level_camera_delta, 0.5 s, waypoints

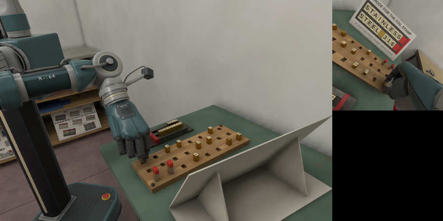R -87 319 428, 1 100 -1, 52 -1 -86, 1, tips 15 34 125, 16 56 126, 6 43 73, -10 40 65, -21 39 59. Camera 353, -4 43 90, 100 9 0

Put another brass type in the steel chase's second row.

R510470525501501499499t501507497i501493498m500500494r500501495l500501495
